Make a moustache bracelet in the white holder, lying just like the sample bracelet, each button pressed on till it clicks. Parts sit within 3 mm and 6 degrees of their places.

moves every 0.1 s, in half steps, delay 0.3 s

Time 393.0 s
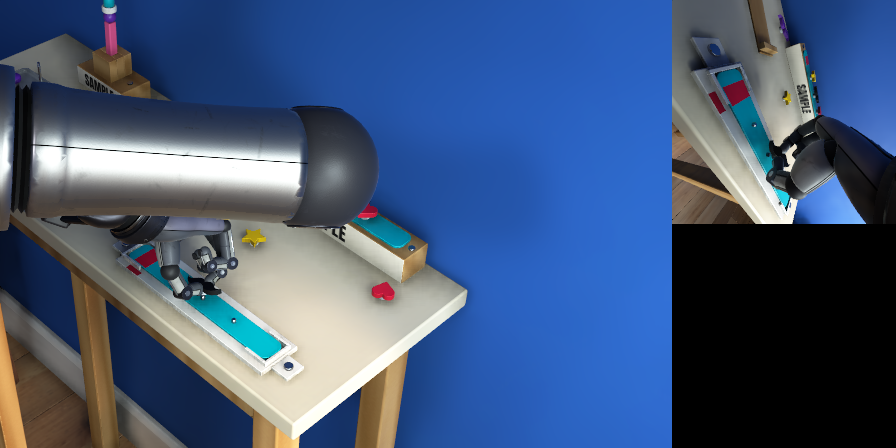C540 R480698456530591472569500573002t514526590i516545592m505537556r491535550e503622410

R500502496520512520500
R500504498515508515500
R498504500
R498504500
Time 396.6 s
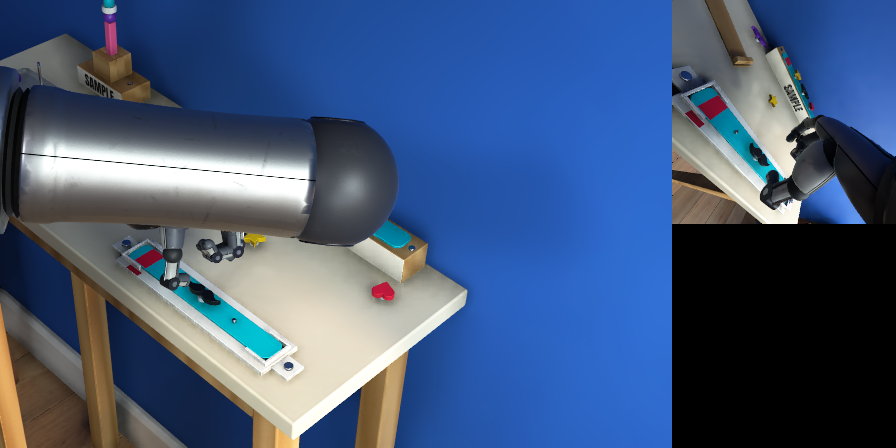C540 R479692456517597482574500568030t512510591i513568592m505536562r491534555e505618401

R539500504515540511500t501504500i500498500e503508470
R553500505519554512500t500504499i500498499m500500499r500500499e503510466
R563500506525566514500t500502500i500499500m499500500r501500500e501512464
R569500505531574513500i500498500m500500499
R573500505533580509500t500501500i500497500m500500498r500500498
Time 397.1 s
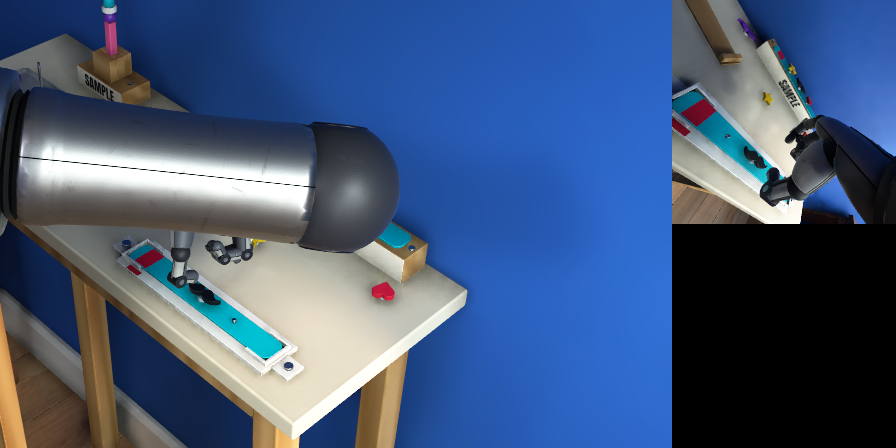C540 R483693457511598485583499556025t513514590i513565592m505536562r491534555e506619397

R573500505535580505500t500499500i500499500m500500501r499500500
R573500505536580501500i500501500m500500501
R571502505536580497500r500500501
R571502505535580493500i500501500e496522498
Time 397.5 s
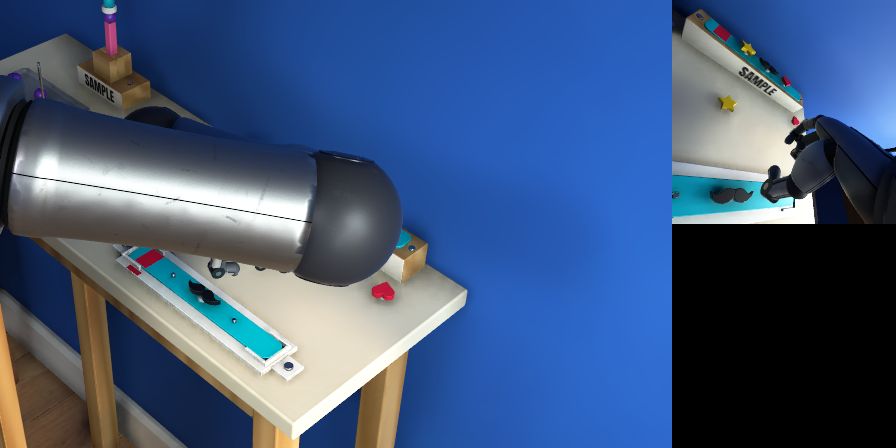C540 R495693458500600500599500517021t513516590i514562591m505536561r492534554e506621393

R569502505535580489500e493528509
R567502506533580485500
R565502506531580483500
R563504508528576479500
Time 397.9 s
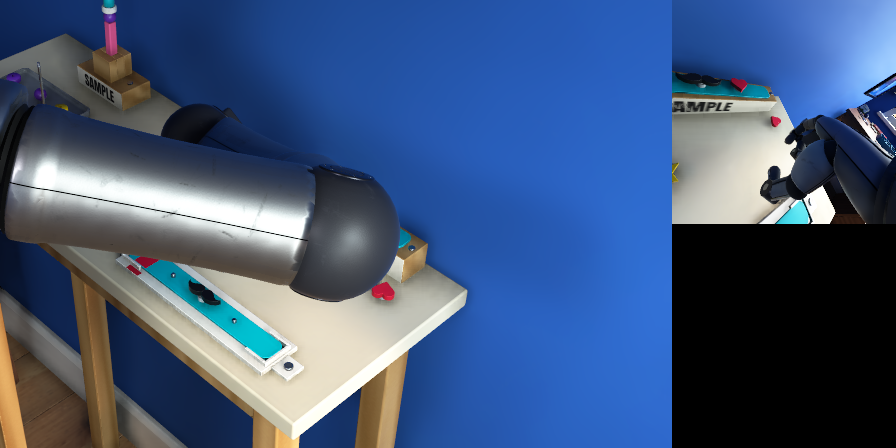C540 R507693459507598519596499471023t513515590i514564591m505536562r492534555e505624392

R557508509524572478500t500501500
R547516508518558480500
R535524505513544485500
R520526502507528489500
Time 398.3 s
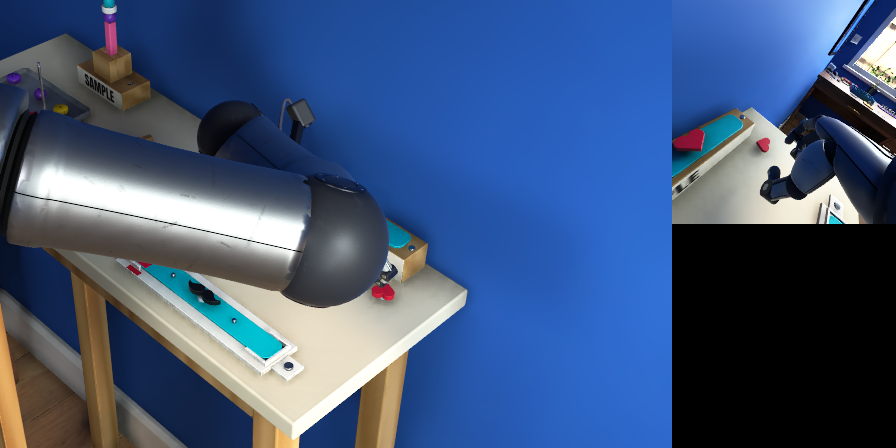C540 R519694461527592529573500432023t513514590i514564591m505536562r492534555e503628398

R508526501
R502516502
hold
R498502500
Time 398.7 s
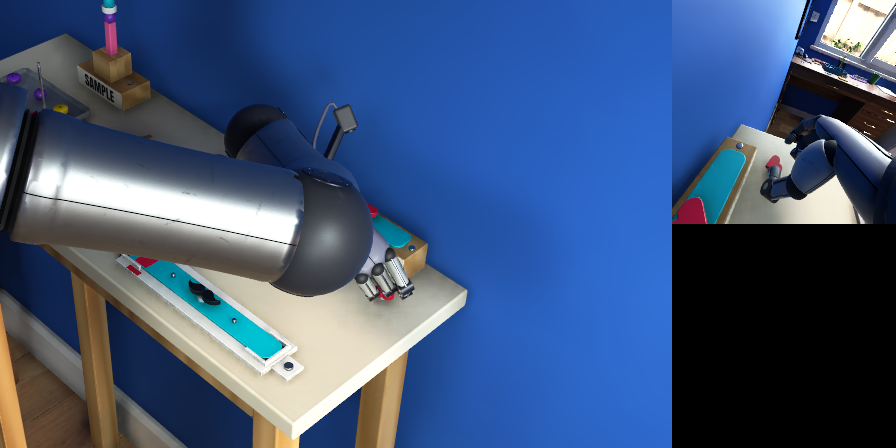C540 R525698462542587527554500416022t513515590i514564591m505536562r492534555e501631403

hold
hold
hold
hold
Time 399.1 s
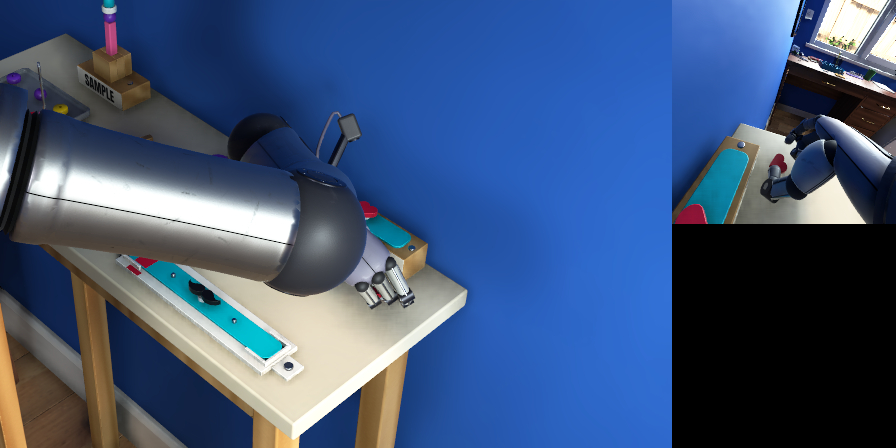C540 R526699462543587526553500415022t513515590i514564591m505536562r492534555e501632403

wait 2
R498508500i500499500
R498516500500502500500t500503500i500497500m500500499r500500499
R496520500t501500500i500499500m500500501r500500501
R496516502t500503500i500497500m500500499r500500499
R498510500t500502500m500500501r500500501
Rt500501500m500500499
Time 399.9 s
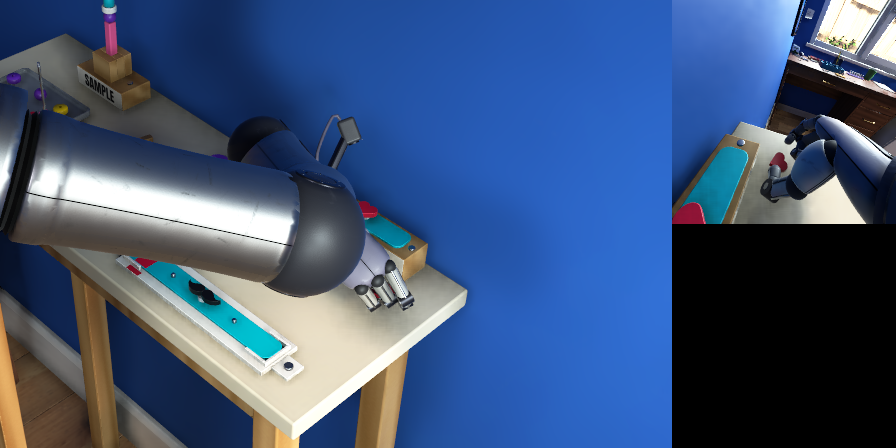C540 R526701461543587526552500415020t513516590i514562591m505536562r492534555e500633404

R498500500t500501500m500500501
Rt500501500i500498500m500500499r500500499
Ri500501500m500500501r500499500
Ri500501500r500500501
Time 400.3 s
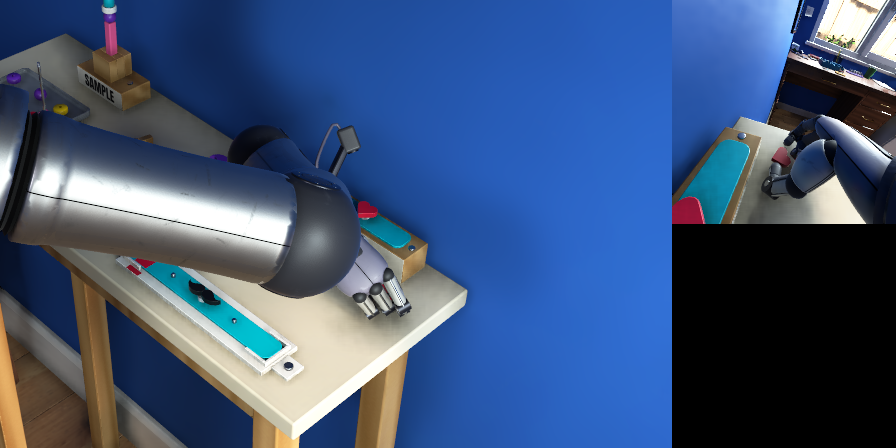C540 R526703462543587526552500415016t513519590i514559591m505536562r492534555e500634404

Rt501504500i501495500r500500501
R498500500t501504500i501495500
Rt501504500
Ri500495500
Rt500502500
Rt500498500i500499500
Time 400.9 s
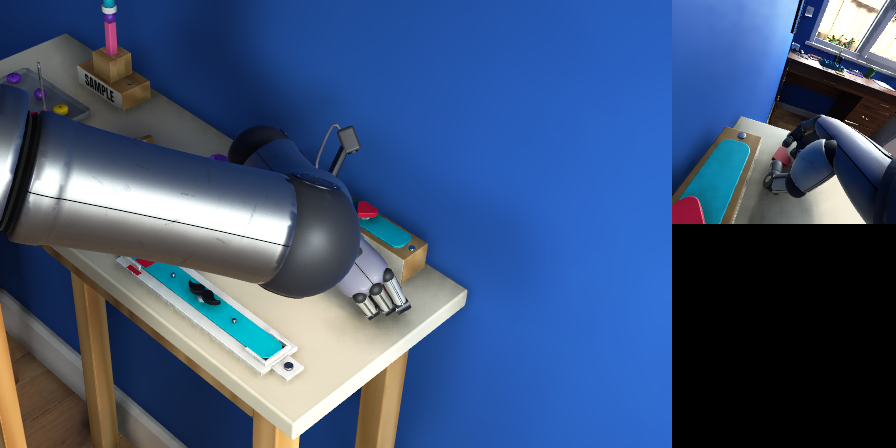C540 R526703462543587526552500415011t514523590i515556591m505536563r492534556e500634405

Rt500501499i501498499m500500498r500500498
Rm500500497
Rt500504499i500497499r500500497
Ri500497499m500500497
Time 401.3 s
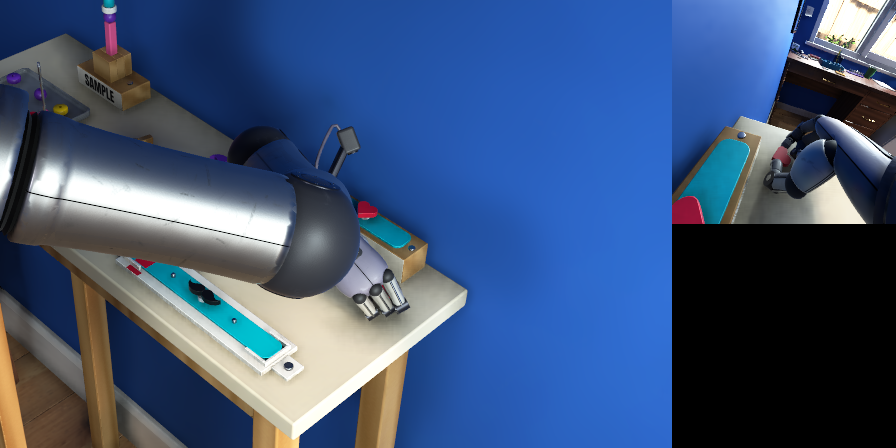C540 R526703462543587526552500415011t514522590i515554592m505536562r492534556e500634405

Ri500496499m500500497r500500498
Rr500500498
Rm500500498r500500498
hold
hold
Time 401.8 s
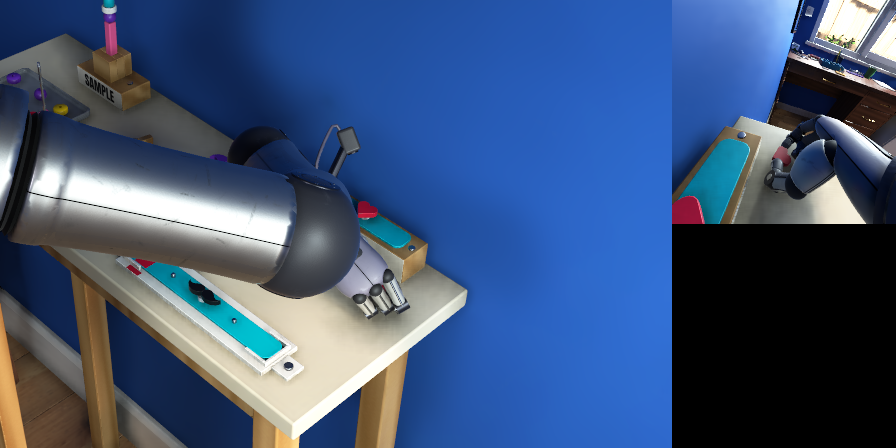C540 R526703462543587526552500415009t514524590i515553592m505536557r492534552e500634405

Rm500501499r500501499
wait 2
R498488500e501500492
R498476500e503496490
R494462501500494500500
R490456499500484500500
R482458500500468500500
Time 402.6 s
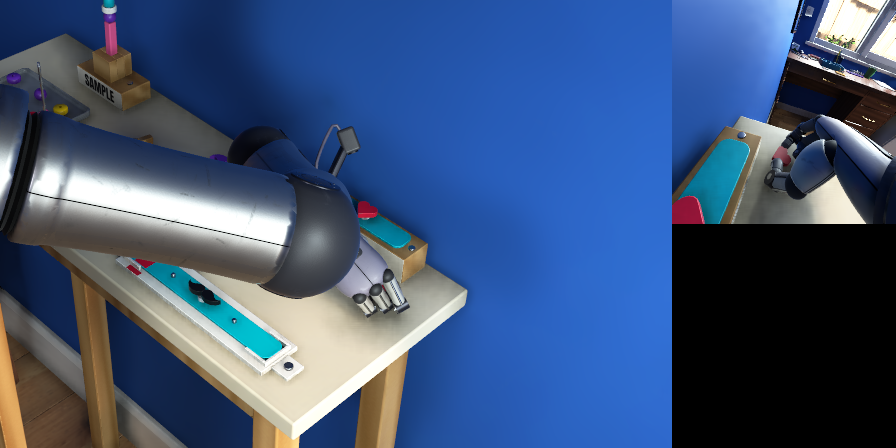C540 R526703462543587526552500415009t514524590i515553592m505537556r492535550e500634404

R476464496500452498500
R465478495500436498500
R459488496500424500500
R455496496500416500500e508476421
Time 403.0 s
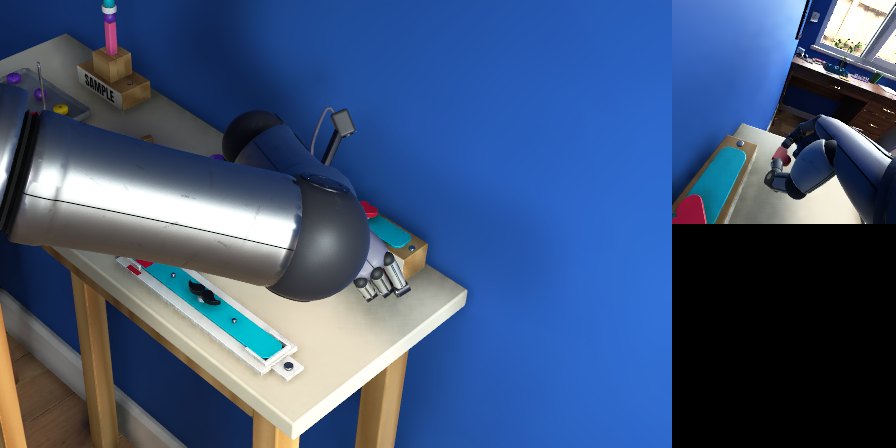C540 R524696462539587531561500421009t514524590i515553592m505537556r492535550e503629399

R453498496500412500500
R453498496500410500500
R454498498500410500500
R456498498500410500500
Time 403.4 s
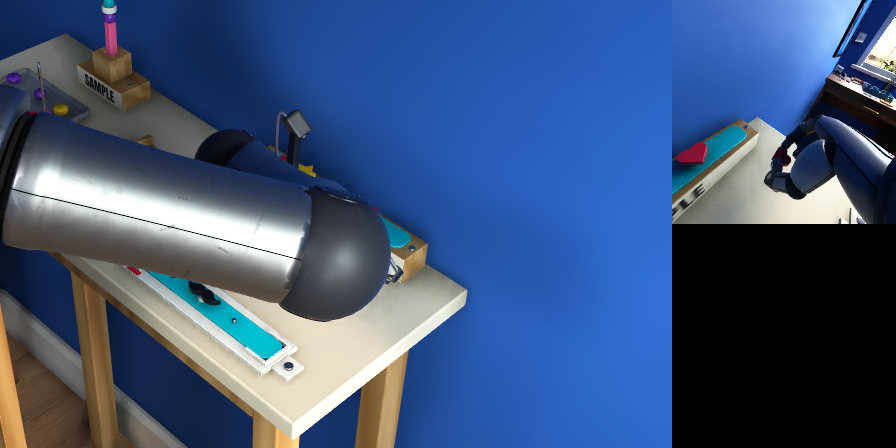C540 R517694461523587544589500454009t514524590i515553592m505537556r492535550e505625386

R454498500500410500500
R456498500500412500500
R456500500500414500500
R460506502500420500500e493484465
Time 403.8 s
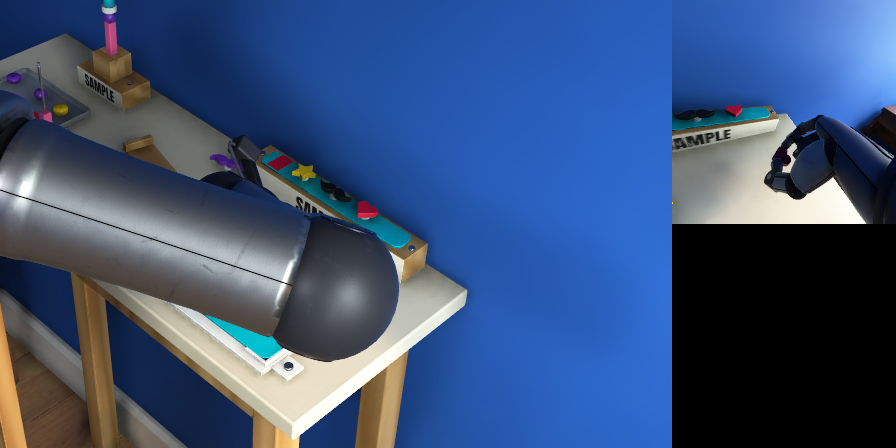C540 R509694461499587550600499504009t514524590i515553592m505537556r492535550e504620374

R466514501500432500500
R476528502500450502500
R484536502500466502500
R490538501
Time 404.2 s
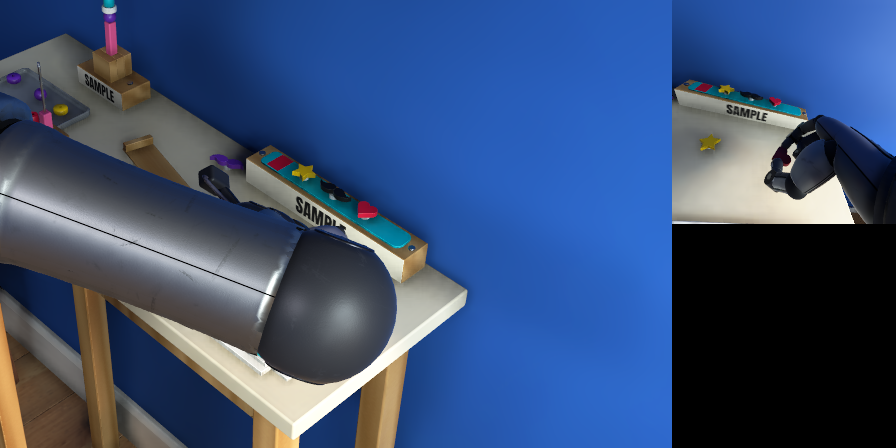C540 R501695461476587543587499550009t514524590i515553592m505537556r492535550e503617368

R494532501
R498520500
hold
hold
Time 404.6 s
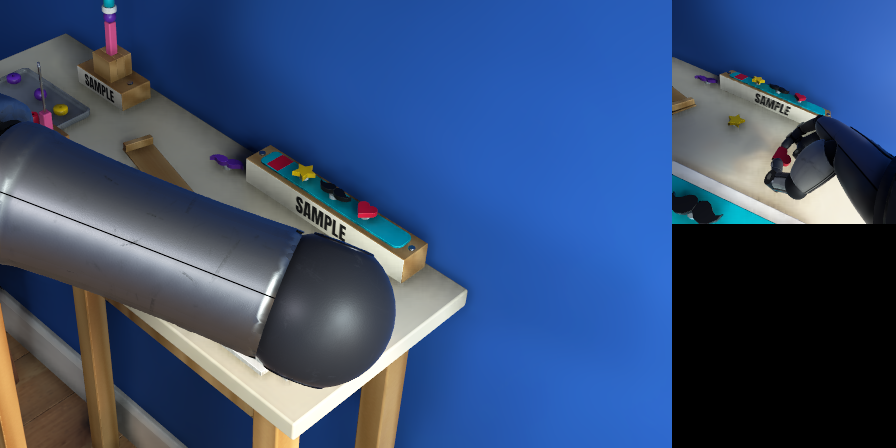C540 R499701461467587538575500566009t514524590i515553592m505537556r492535550e503618370

hold
R498502502
R498504502
hold
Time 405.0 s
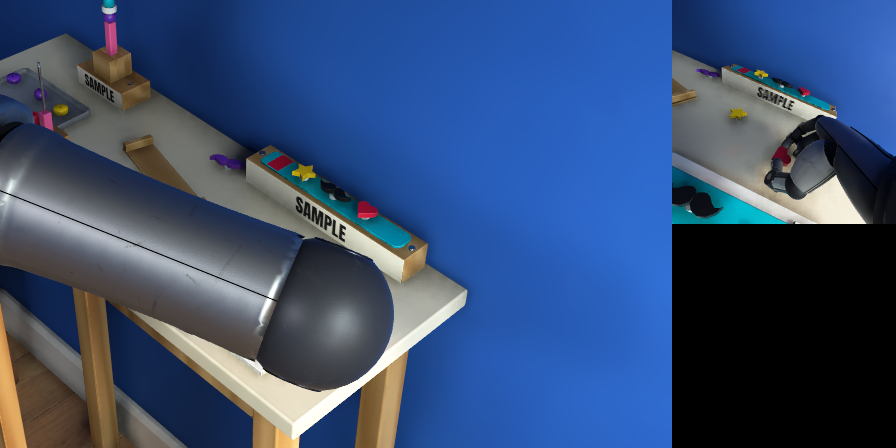C540 R499702461467587537575500566009t514524590i515553592m505537556r492535550e503619370

hold
hold
R498500500t500502499
Rt500501500i500499500
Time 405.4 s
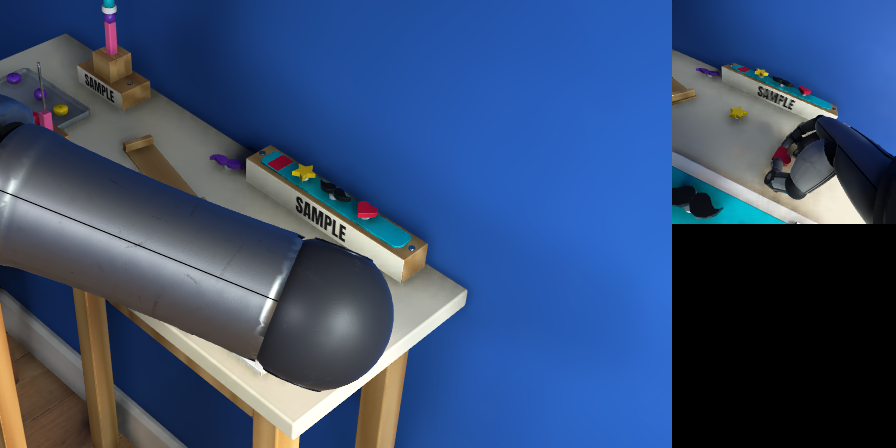C540 R499703461467587538575500566009t514524590i515553592m505537556r492535550e503620371

Rt500499500i500501500
R500500500t500497500i500502500
Rt500496501i500503500
Rt499495500i499504499
R498500502t499490501i499511499m500499503r500499502
Rt499492500m500499504r500499504
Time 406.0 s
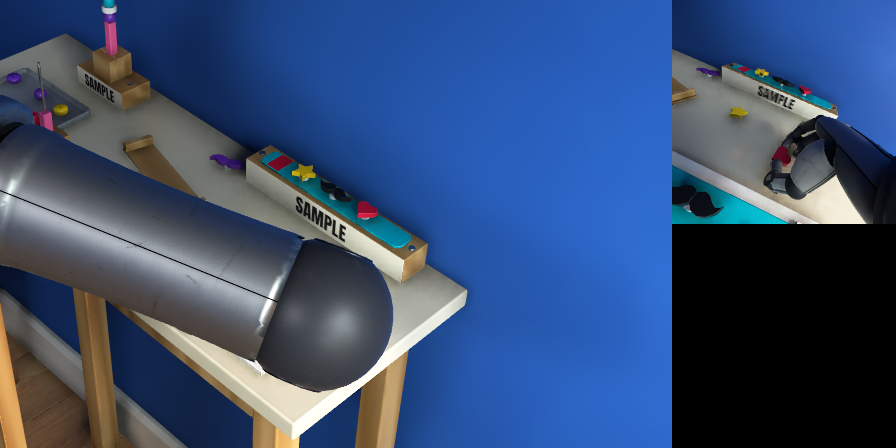C540 R499703461467587538575500566013t514521591i515556592m505537556r492535550e503620371

Rt499495500i499507500m500500505r500499504
Rt500499499m500500504r500500503
Rr500500502
hold
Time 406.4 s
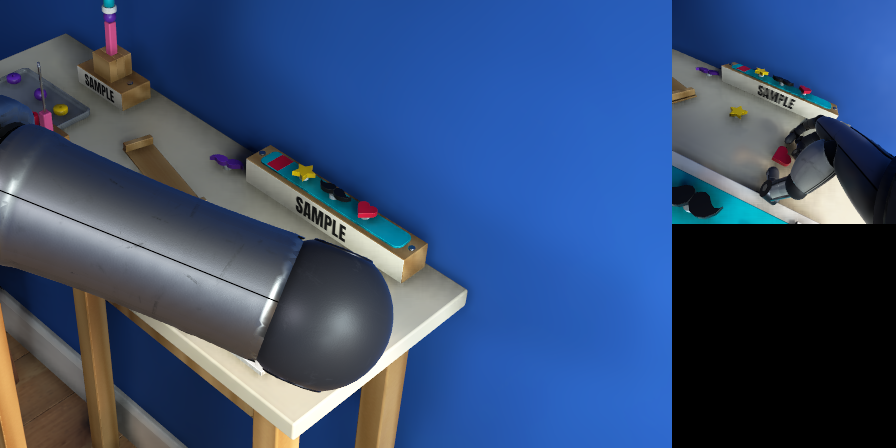C540 R499704461467587538575500566026t513512591i513566591m505536560r492534553e503620371

R498496500
hold
R500494500
R498486500
R498476500
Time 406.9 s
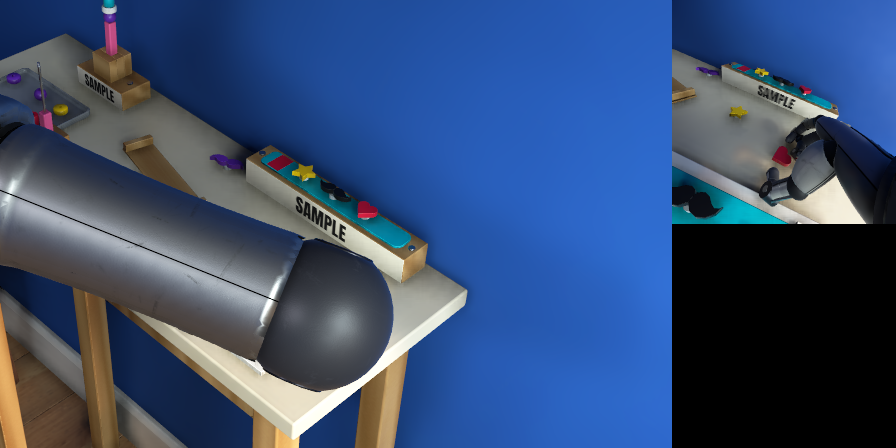C540 R499703461467587538575500566026t513512590i513566591m505537562r492534555e503620371

R498460500
R498448500
R498452500
R498464500
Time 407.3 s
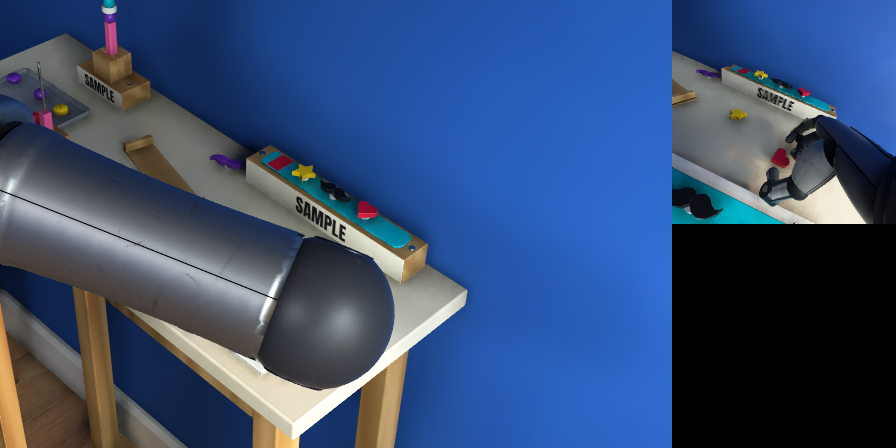C540 R499701461467587538575500566026t513512590i513566591m505537562r492534555e503618370

hold
hold
hold
hold
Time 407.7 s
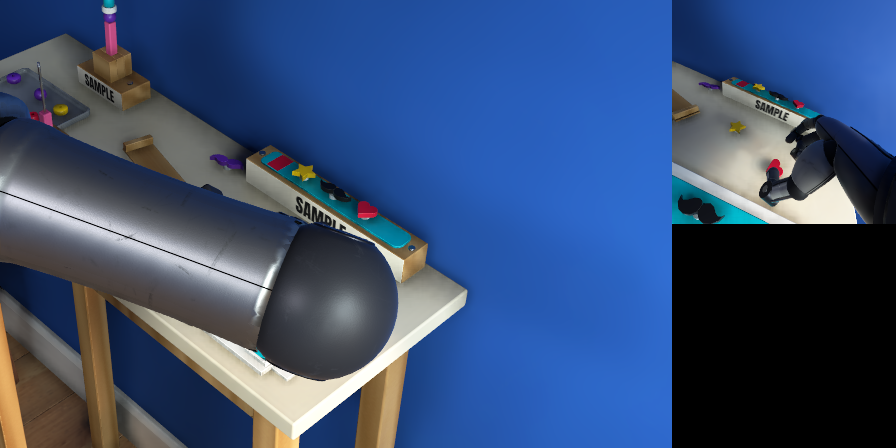C540 R499694461467587538575500566026t513512590i513566591m505537562r492534555e503614368

Rt500500501i500501502m500500501
Rt500497507i501506508m500501510
Rt501489512i502514512m499508527
Rt501482512i505519511m499532540
Rt501481506i505513505m500550532
Rt499487501i505505501m501540516
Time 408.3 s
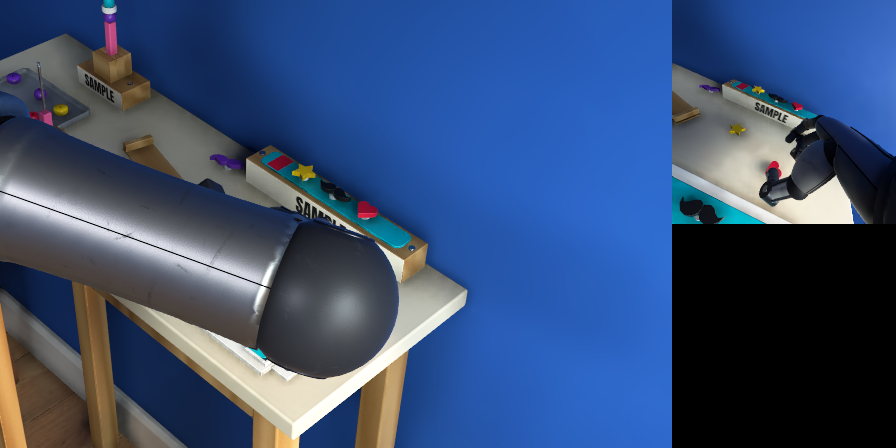C540 R499693461467587538575500566030t514511594i513570597m505536568r492534555e503613368

Ri503502499m501525502
Rt498497500m501511500
Rt499499500
hold
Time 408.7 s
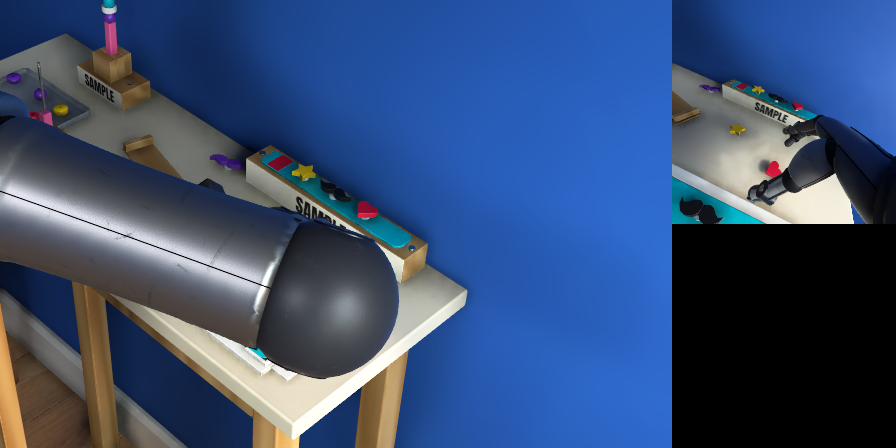C540 R499693461467587538575500566079t514491603i519584606m505581605r492534555e503613368

hold
R495494513495496494500t500506501i500495500m500494500
R488492523489490489500t500514501i500490500m500488500
R480488544480482480500t500515501e518482567
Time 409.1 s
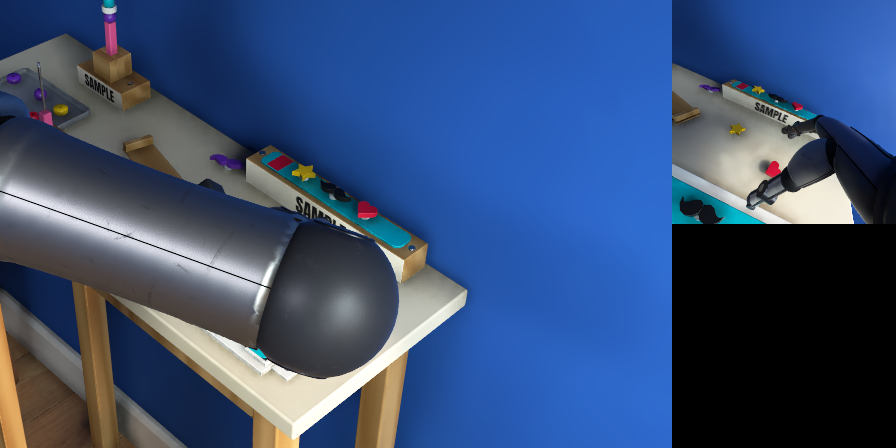C540 R499693461467587538575500566081t513490603i520585605m505589606r492534555e503613368

R472490561471474471500t500512500m500489499
R463494578464466459500t500512500i500494499m500489500
R458498584461462454500t500512500i500490500m500488500
R459506578466466455500t500506500i500489500m500489500
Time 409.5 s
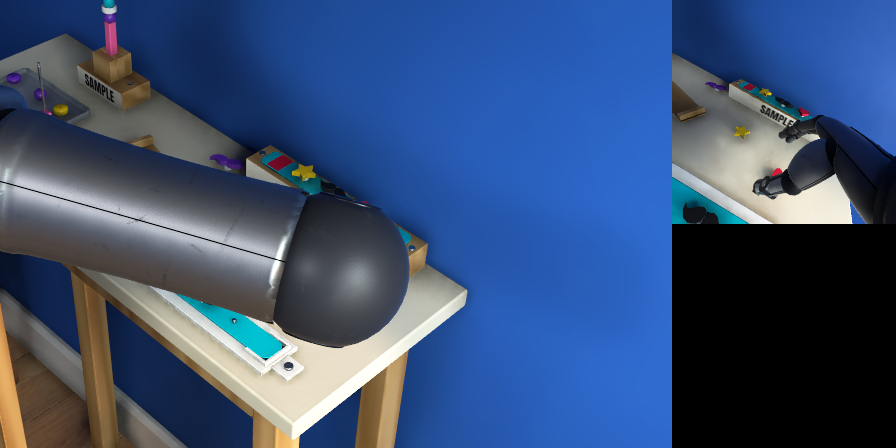C540 R496692466473592527569500572059t513504605i520575606m505577605r492534555e506611376

R468512563474472462500t500504500i500495500m500495500
R478516542483482473500t500499500i500498500
R486518523490490485500t500504499i500498499m500498499r500500499
Rt500502500i500497500m500498500r500500501
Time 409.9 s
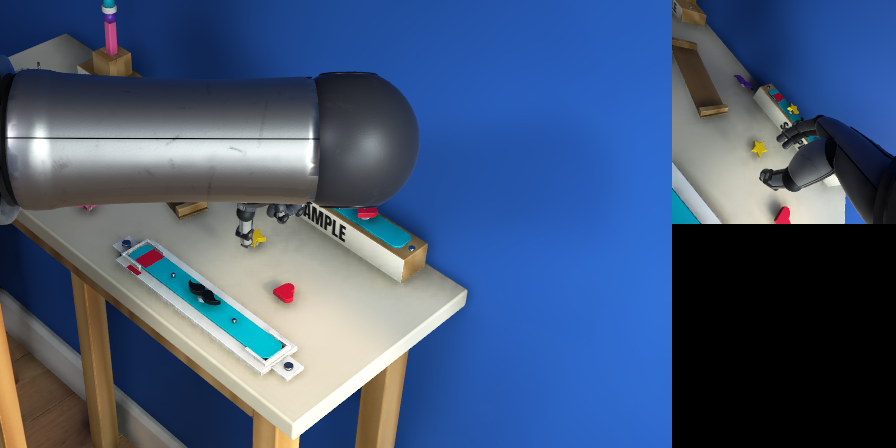C540 R491693479494600504554500584038t513514605i520565606m505564605r492534555e507605401

Rt500503500i500498500r500501500
R498502502t500504500i500497500m500497500r500501498
Rt500502500i500499500m500499500r500500499
Rt500499500r500499501
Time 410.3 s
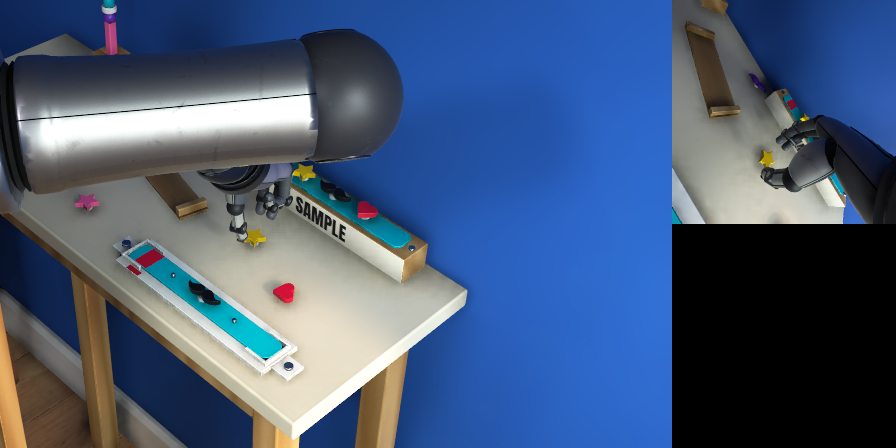C540 R490696481500600500550500587034t513516604i519563605m505563605r492534555e505605408

Rt500498500m500501500
Rr500500501
hold
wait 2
R498508498500498500500t500502500i500499500m500499500
